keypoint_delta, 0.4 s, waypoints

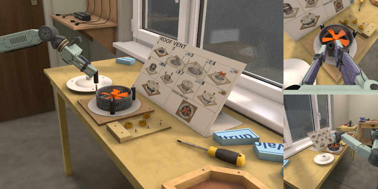R -211 418 1202, 77 61 -20, -25 0 -97, 19. Base. Camera 568, 0 40 92, 100 -1 0

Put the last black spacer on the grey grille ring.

R500511500498499489504499512 B500500500
